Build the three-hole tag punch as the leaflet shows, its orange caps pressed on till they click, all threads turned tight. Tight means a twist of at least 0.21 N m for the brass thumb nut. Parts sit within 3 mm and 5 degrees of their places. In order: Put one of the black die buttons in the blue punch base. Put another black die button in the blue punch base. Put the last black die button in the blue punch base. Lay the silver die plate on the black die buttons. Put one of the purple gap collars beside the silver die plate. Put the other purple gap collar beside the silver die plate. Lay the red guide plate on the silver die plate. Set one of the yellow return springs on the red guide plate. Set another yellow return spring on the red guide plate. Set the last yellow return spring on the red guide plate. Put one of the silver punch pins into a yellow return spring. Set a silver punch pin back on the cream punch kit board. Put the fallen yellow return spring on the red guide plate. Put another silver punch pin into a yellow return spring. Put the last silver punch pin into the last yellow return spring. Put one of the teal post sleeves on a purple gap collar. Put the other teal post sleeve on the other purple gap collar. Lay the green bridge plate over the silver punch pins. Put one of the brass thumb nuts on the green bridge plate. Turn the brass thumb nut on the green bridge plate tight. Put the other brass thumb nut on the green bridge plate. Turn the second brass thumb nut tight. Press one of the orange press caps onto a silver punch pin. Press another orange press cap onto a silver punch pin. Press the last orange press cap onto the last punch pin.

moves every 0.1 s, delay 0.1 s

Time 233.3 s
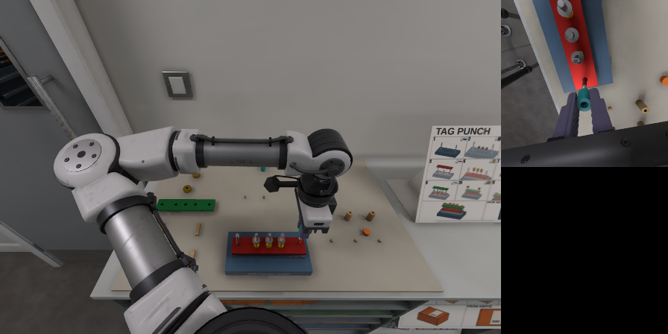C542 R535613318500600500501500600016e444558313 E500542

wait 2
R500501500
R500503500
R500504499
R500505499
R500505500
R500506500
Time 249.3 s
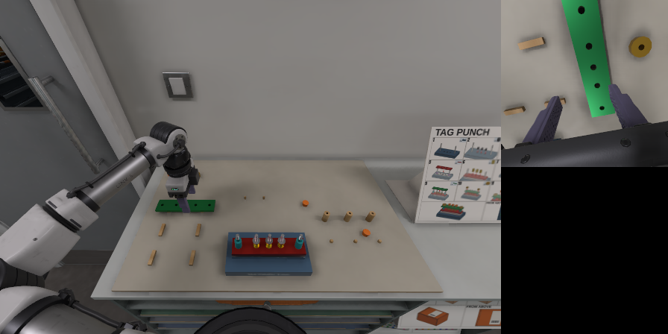C542 R453630356501600499501501600064e416581274 E500542

R493513508
R497508503
R500503500
hold
hold
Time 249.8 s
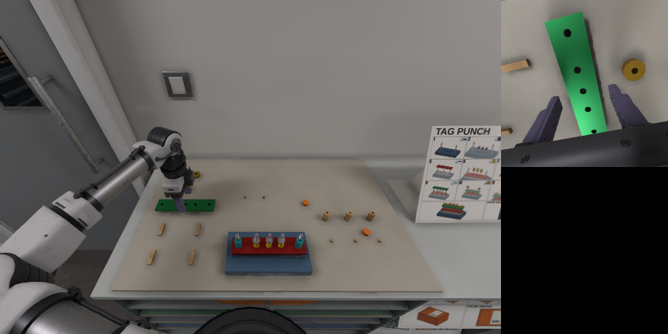C542 R450635359500600500501500600064e416583275 E500542

hold
R499503500
R499506500
R499510499
R499512499
R500511500
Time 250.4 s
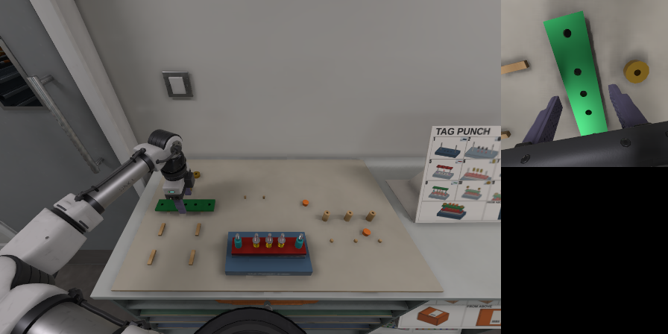C542 R450638359500600500501500600064e416585274 E500542

R500508500
R500504500
hold
hold
R500500500500501501460
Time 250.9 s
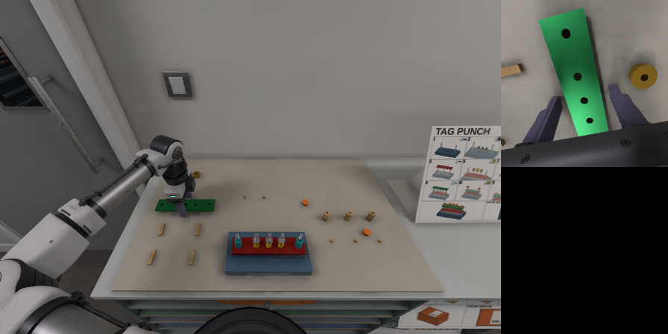C542 R450641359500600500501500600064e416586274 E500542

R500501500500501501460
R500501500500500500460
R500500500
R500499500500500500460
R500499500500500500490
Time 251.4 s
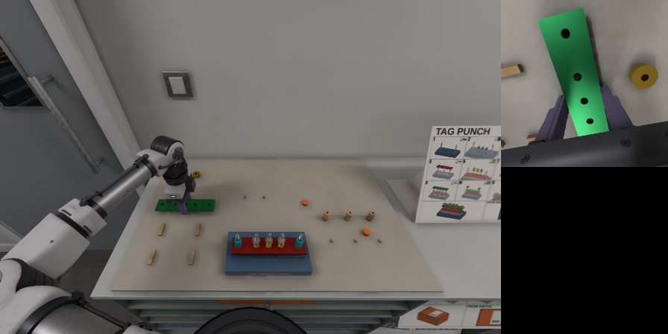C542 R450641359500600500501500600044e416586275 E500542

R500500500500500500490
R500500500500500500490
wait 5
R501495500
R503489498
R509483494e499489498
R517479489e498486497
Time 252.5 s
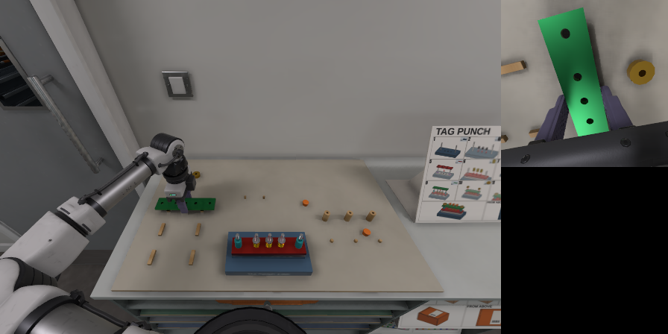C542 R451637357500600500501500600044e416584274 E500542

R526476484
R533477480
R538479477
R540480475e501488502
R541480475e502487505
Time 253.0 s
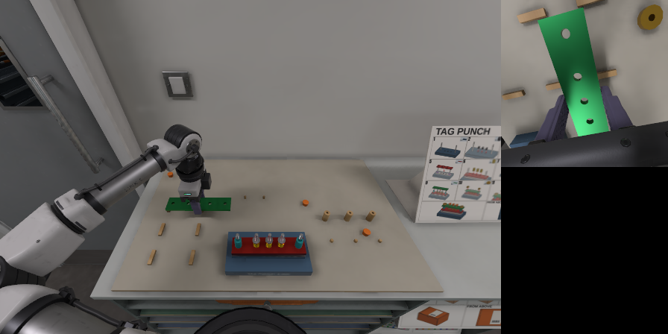C542 R469626347499600500501500600044e416578274 E500542

R541480475e502487506
R540480475e504488510
R540480475e505486512
R541482475e507485516
R542484475e509484519
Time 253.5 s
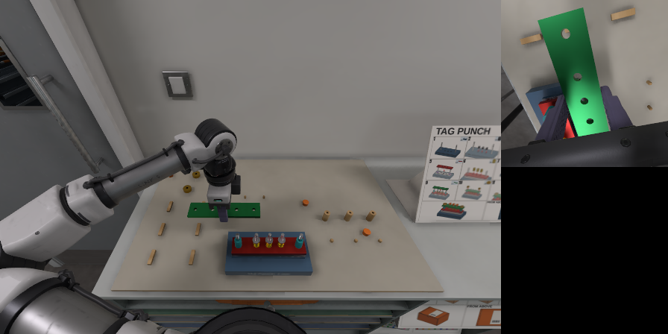C542 R490616333499600500501500600044e419570279 E500542

R542487475e511485522
R542490475e513485524
R539495477e514486524
R534500479
R524504485
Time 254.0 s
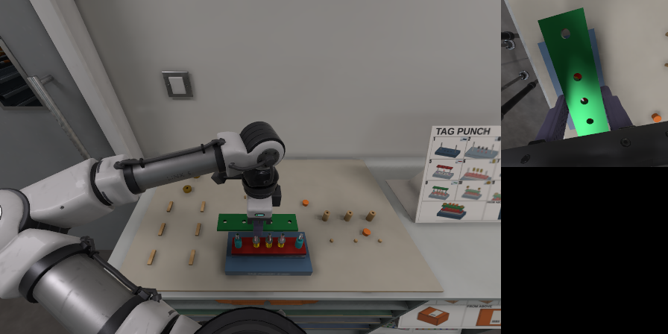C542 R511612320499600500502500600044e426563291 E500542

R515506491
R507506496
R503505499
R501503500
R500501500
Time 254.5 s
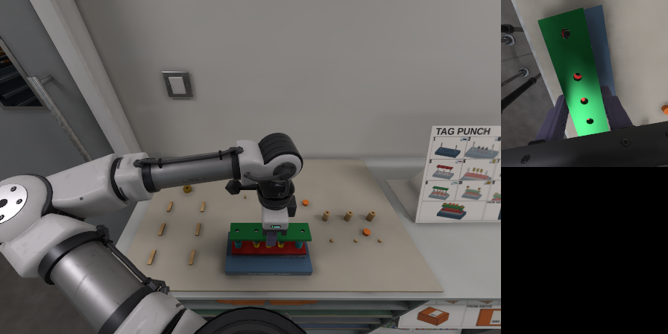C542 R515615318500600500502500600044e428563295 E500542

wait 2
R500500500
R500501500
R500502500
R500503500
R500504500
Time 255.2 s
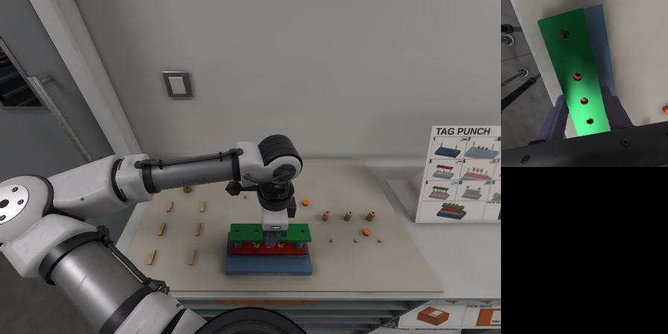C542 R515616318500600500502500600044e427564295 E500542

R500505500
R500505500
R500505500
R500505500
R500505499
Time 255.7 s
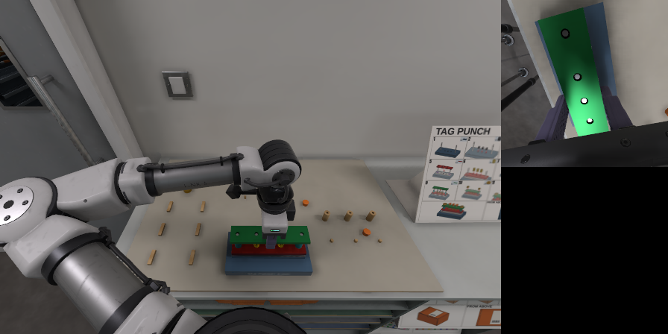C542 R515619318500600500502500600044e427565295 E500542

R501504499
R501504500
R500505500
R500505500
R500499500
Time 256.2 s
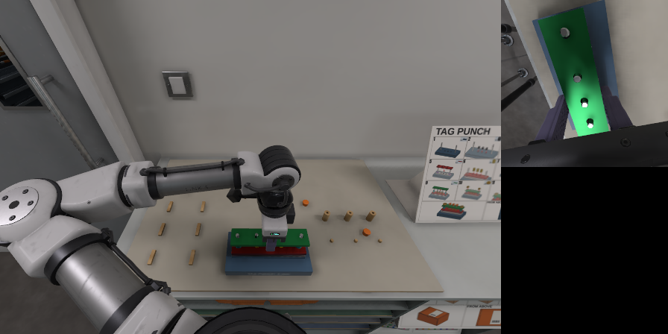C542 R515621318500600500502500600044e427566296 E500542

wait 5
R500500500
hold
R500501501
hold
hold
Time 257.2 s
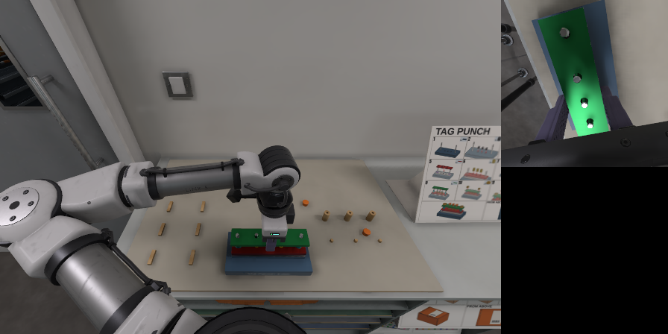C542 R515621318500600500502500600044e427566296 E500542

R500502500
R500504500
R500505500
R500500500
hold
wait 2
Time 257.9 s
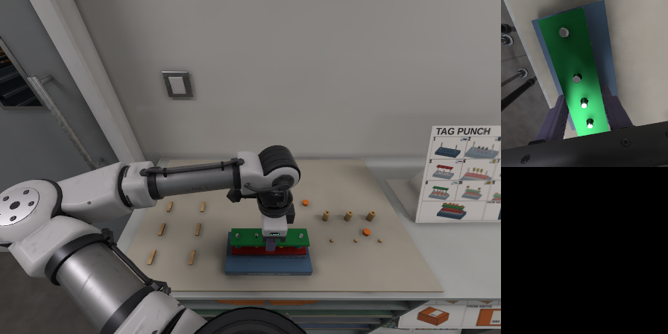C542 R515621318500600500502500600044e427566296 E500542

hold
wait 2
R499500500
R499501500
hold
R500501500
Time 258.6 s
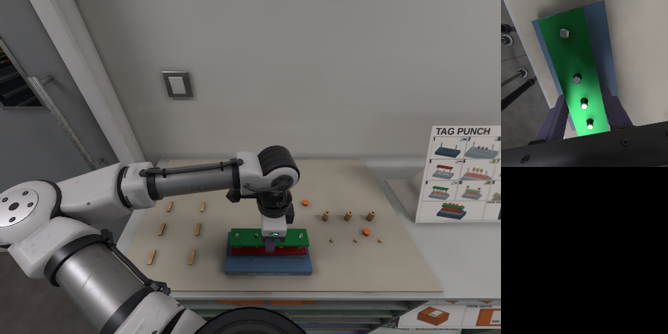C542 R515622318500600500502500600044e427567295 E500542

R500501500
R500502500
R500502500
R500503500
R500503500
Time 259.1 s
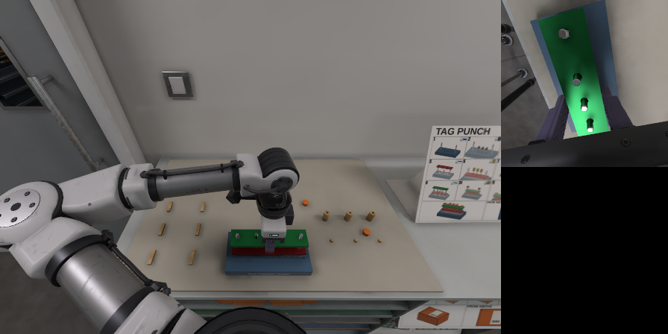C542 R515623318500600500502500600044e427568296 E500542

R500502500
hold
hold
R500500500
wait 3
R500500500500500500510
hold
hold
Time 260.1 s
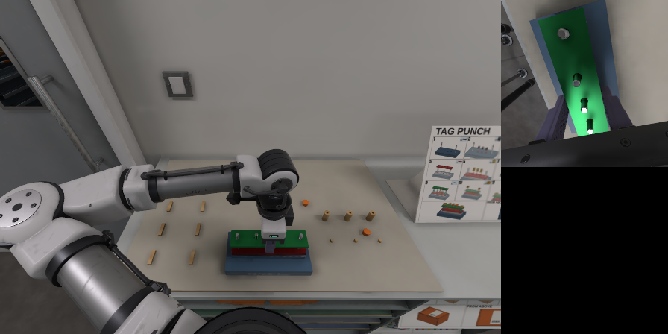C542 R515623318500600500502500600044e427568296 E500542

hold
hold
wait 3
R500495500
R500488500500500500496
R498478502
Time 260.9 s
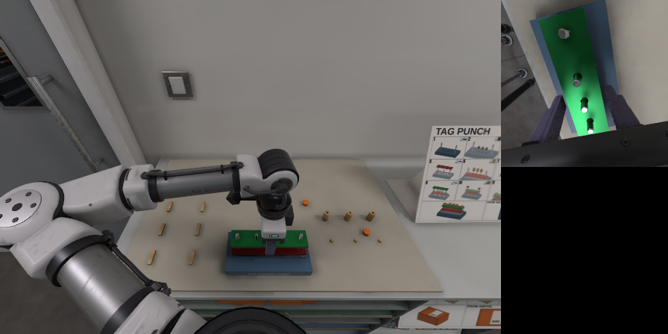C542 R515622318500600500502500600054e427567295 E500542

R495472505
R487475511
R479483518
R470496526e489506482
R464507532e488510481
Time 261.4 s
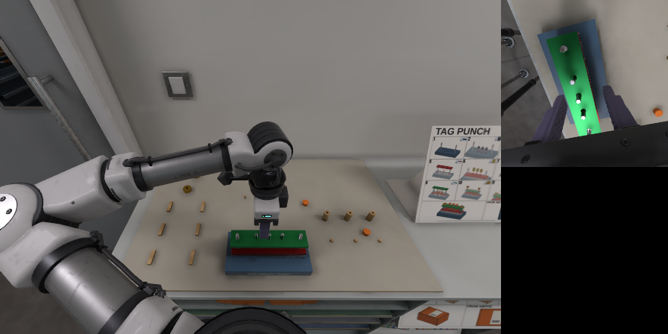C542 R508610324500600500502500600050e424566290 E500542

R460513534
R459514535
R459515536
R459515536e495511492
R459515536e497508495
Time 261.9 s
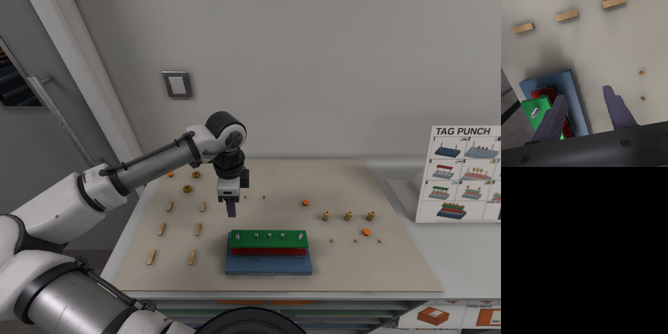C542 R487617343500600499502501600050e420573283 E500542

R459515536e498510498
R459516536e500511502
R459516537e501507504
R459515537e503507508
R460515536e504507510
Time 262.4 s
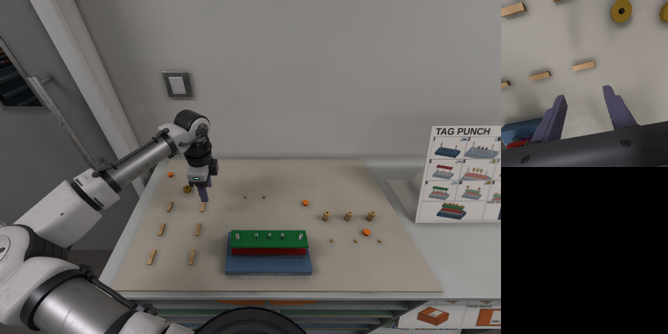C542 R465625362500600499501501600050e420578285 E500542

R463516533e505506511
R467516529e505507511
R476516522e504508509
R484514515e503505506
R493512508
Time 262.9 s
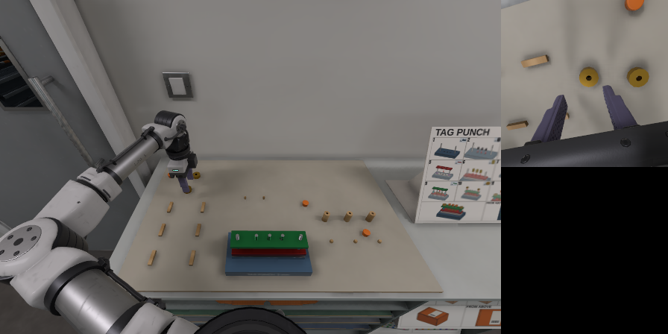C542 R448633376500600499501501600050e423582290 E500542

R498507503
hold
R500501500
hold
hold
R500503500
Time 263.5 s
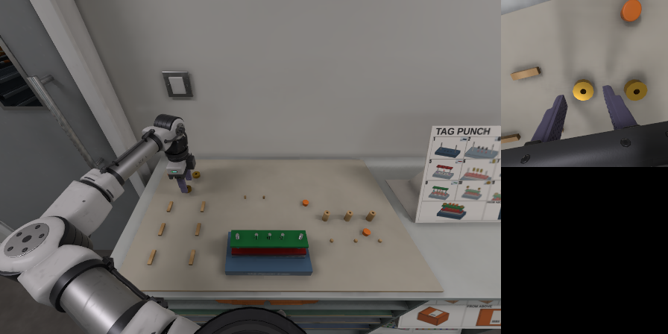C542 R447635378500600500501500600050e423583290 E500542

R499506499
R498510499
R499511499
R500510500
R500508500
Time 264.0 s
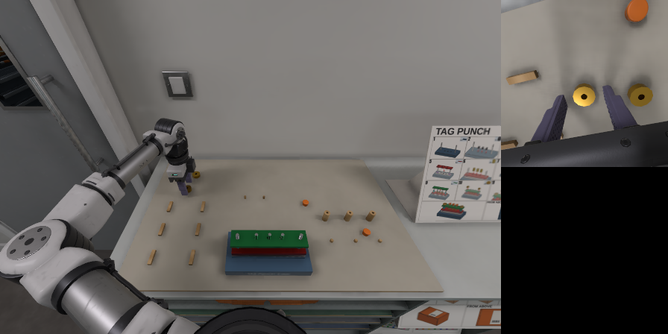C542 R447639377500600500501500600050e423585290 E500542

hold
hold
R500500500500500500460
R500500500500500500460
R500500500500500500460
hold
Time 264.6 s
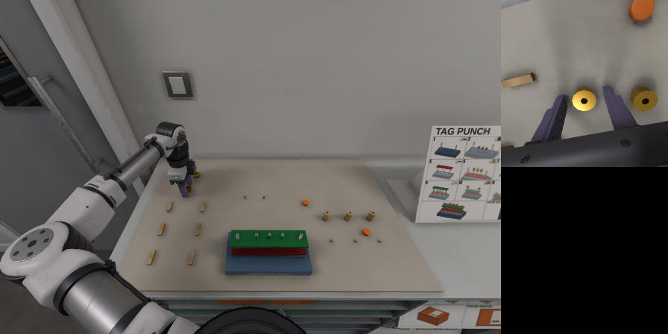C542 R446641377500600500501500600043e423586290 E500542

R500500500500500500464
hold
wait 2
R500495500500499500500
R502490498500497500500
R505484494500491500500e497491494
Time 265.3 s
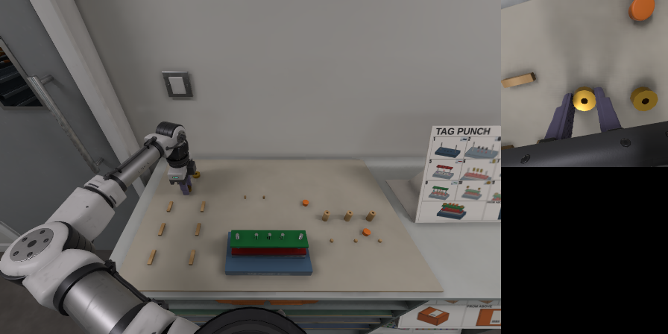C542 R447640377500600500500500600028e423585290 E500542

R509481489500485500500e496488493
R514481483500478500500e495490490
R518484478500471500500e494494487
R520486475500467500500e494493486
R522488474499466500500e495494488
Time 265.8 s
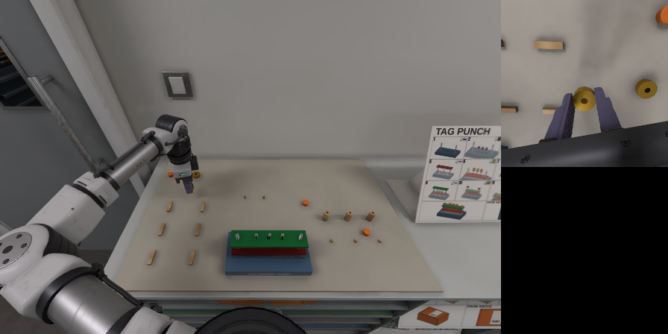C542 R453631369500600501463499593028e420581284 E500542

R522488474499465500500e496493489
R522488474499465500500e496492489
R522488474500465500500e496493489
R522488474500464500500e497490490
R522489474499464499500e497492490
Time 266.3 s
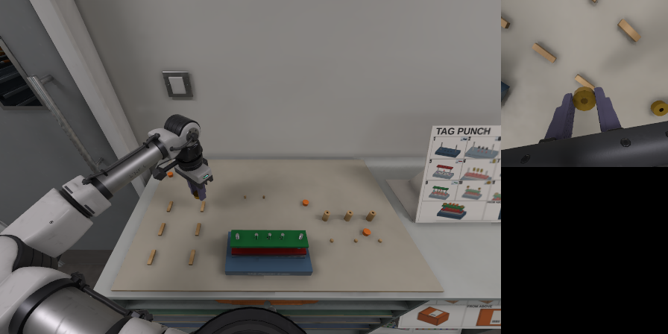C542 R465625355499600501415499552028e417577278 E500542

R522489474499465499500e498490491
R521488474499465500500e499489493
R522488474499465500500e499487493
R522488475500465500500e500484493
R522488474500464500500e500482492
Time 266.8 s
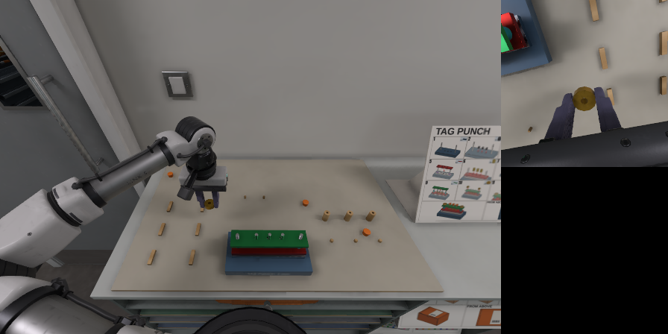C542 R477619341500600500401500490028e417570273 E500542

R521488474499464500500e501483494
R521488474499465500500e502481494
R522489474500465500500e503479494
R521489474500465500500e504477493
R520491477499468499500e504478494
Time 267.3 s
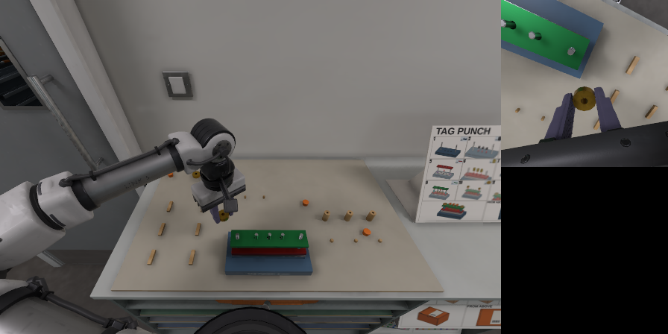C542 R488613327499600500427499432028e418558270 E500542

R517495480499472499500
R513500485500479500500
R508504490500486500500
R504506495500493500500
R502506499
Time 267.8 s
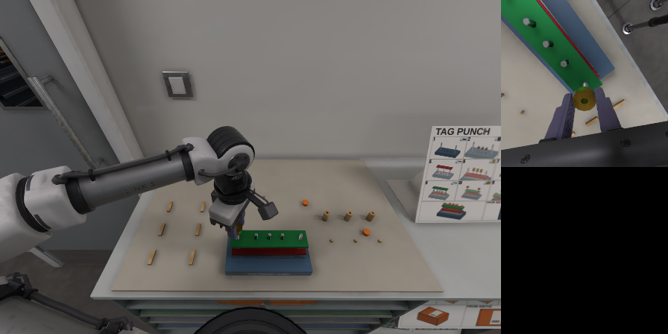C542 R495613318500600500459499409028e420553269 E500542

hold
R500501500
hold
hold
R499500500
R499501500
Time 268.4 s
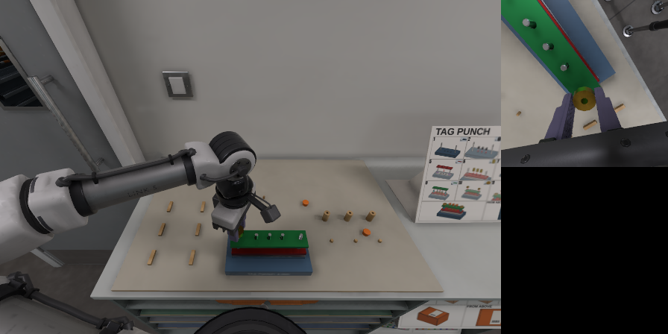C542 R495614318500600500460500408028e419553269 E500542

R499503500
R499504500
R500504500
R500504500
R500505500
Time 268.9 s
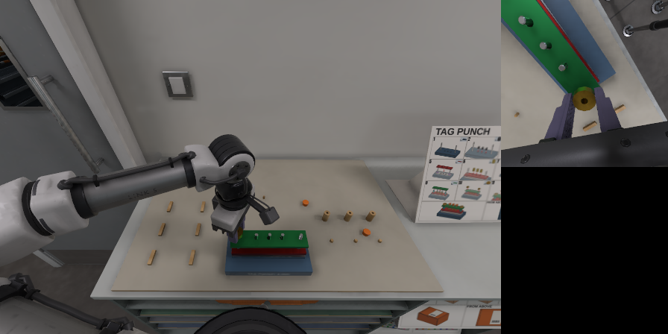C542 R495616318500600500460500408028e419554269 E500542

R500505500
R500505500
R500505500
hold
R500501500
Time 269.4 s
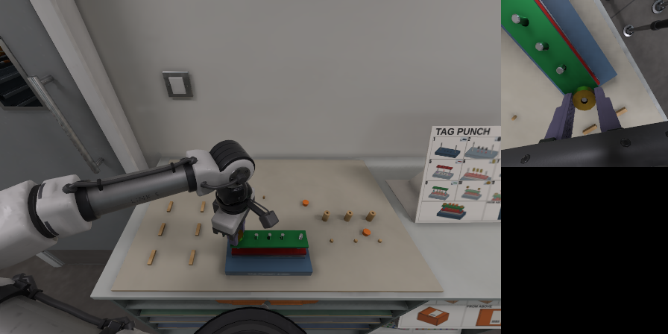C542 R495618318500600500460500409027e419555269 E500542

hold
hold
R500501500500522500500
R500501500500545499500e496520505
R501501500500556499500
R501501500500557500500
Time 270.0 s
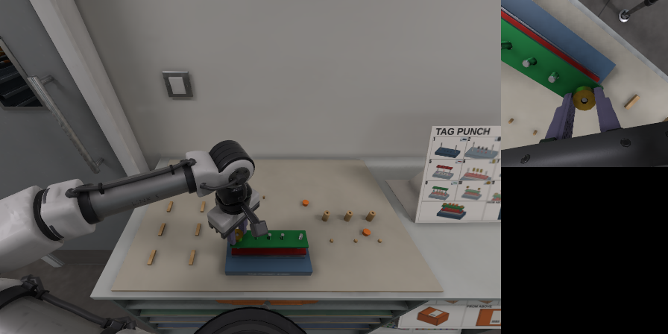C542 R495619318500600500420500441027e418561271 E500542

R501501500500557500500e497523508
R501501500500557499500
R501501500500558499500e498520505
R501501500501558499500
R501501500501557499500
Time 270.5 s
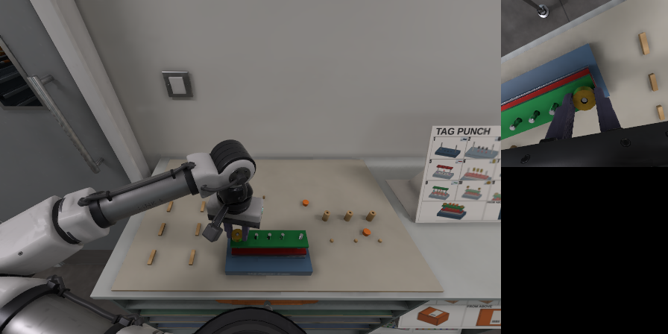C542 R495618318499600500408499540027e417572275 E500542

R501501500500557499500e499505500
R501501500500557499500e499499498
R501501500500557499500e498506499
R501501500500557499500e499500498
R501501500500557499500
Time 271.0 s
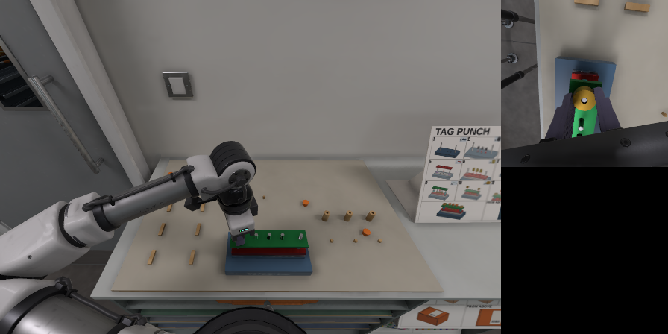C542 R495619318499600501488499599027e417574275 E500542

R501501500500557499500e500501499
R500501500500557499500e499499497
R500501500500557499500e500506500
R500501500500557499500e501500499
R500501500500556499500e501499499
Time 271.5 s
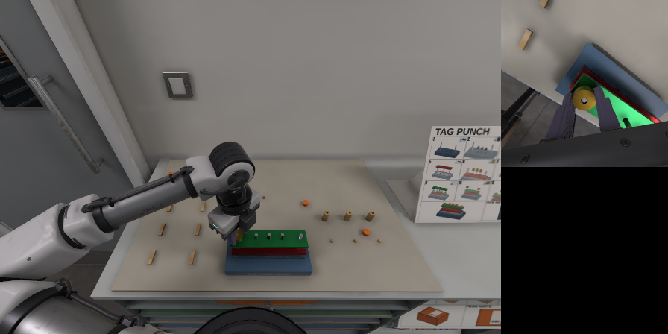C542 R495619318500600501580500560027e417575275 E500542

R500501500500556499500e501498499
R500501500500557499500e500500499
R501501500500557499500e500507502
R501501500500557499500
R501501500500553499511e500520505
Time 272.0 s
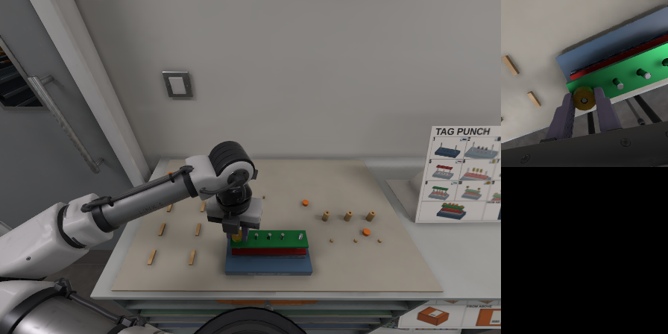C542 R495619318500600500592500462027e417578276 E500542

R501501500500535499500
R501501500500516499500
hold
hold
hold
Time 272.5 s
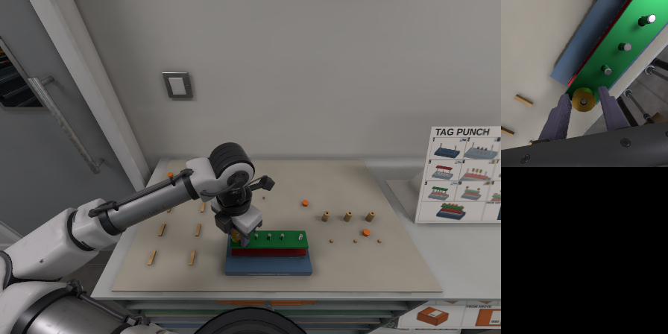C542 R495619318500600500575500434038e417582277 E500542

R500500500500500500500
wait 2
R499500500499478500500e499470491
R499499500499456500500e499459487
R499498500500447500500
R500499501500447500500e501480493
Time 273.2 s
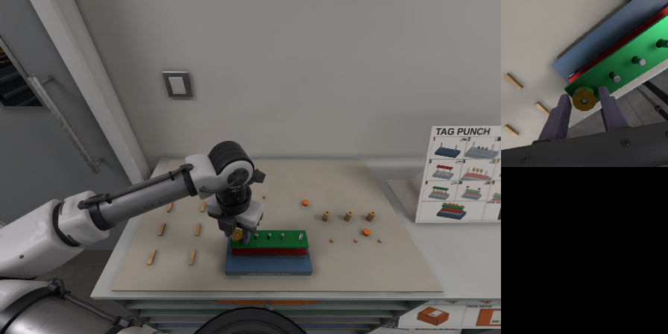C542 R495619318500600500598500478038e416570273 E500542

R500500501500447500500
R500499500500446501500e503477494
R500499500500446501500
R499500500500446500500e502488495
R499500500500447500500
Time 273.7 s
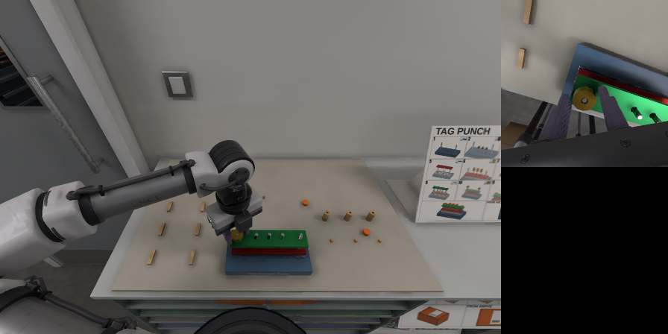C542 R495618318500600501572499569038e418560270 E500542

R500500500499447500500e504480495
R500500500499447500500
R500500500500446500500
R500500500500446501500e501496499
R500500500499447501500e499500501
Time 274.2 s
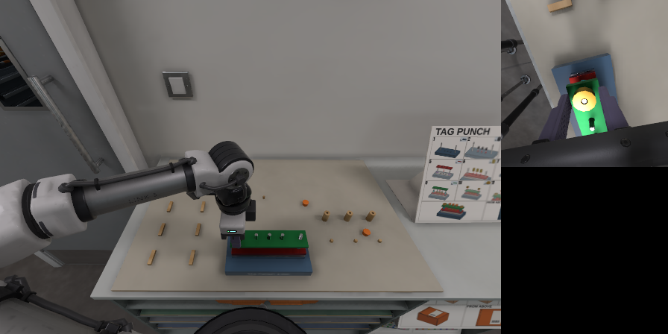C542 R495618318500600501482499598038e420552268 E500542

R500500500499447500500e499504502
R500500500500446500500e499502500
R500500500500446500500
R500500500500447501500e500498500
R500500500499447501500e499500501
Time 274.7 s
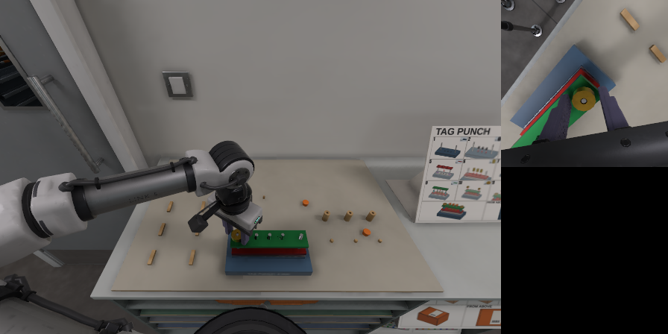C542 R495618318499600501408499540038e420552268 E500542

R500500500499447500500e499505502
R500500500500446500500e500501500
R500500500500446500500e499505501
R500500500500446500500
R500500500499447500500e500500500
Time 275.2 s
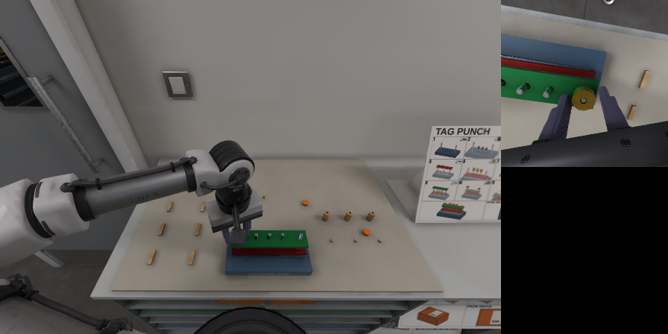C542 R495619318500600500416500445038e420553268 E500542

R500500500499447501500e500497500
R500500500500447501500e499504502
R500500500500446501500
R500500500500449500462
R500500500500466500500
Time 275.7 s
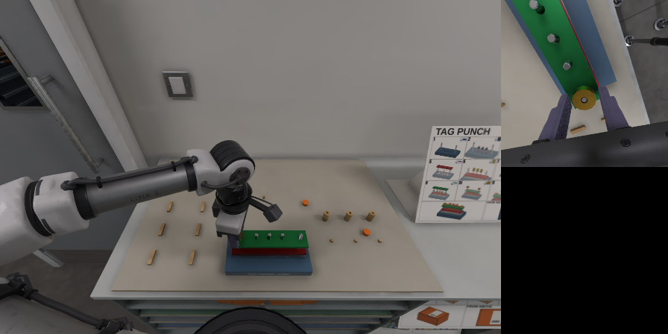C542 R495619318500600500497500400038e420550268 E500542

R500500500500489500500
R500500500500518499500
R500500500500541499500
R500500500500551500500
R500500500500553500500
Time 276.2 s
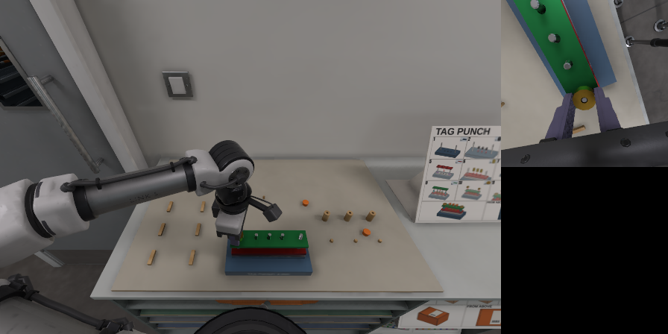C542 R495619318499600500462499408027e419556269 E500542

R500500500500554499500e495523506
R500500500500554499500
R500500500500554499500
R500500500501554499500e497523504
R500500500501553499500
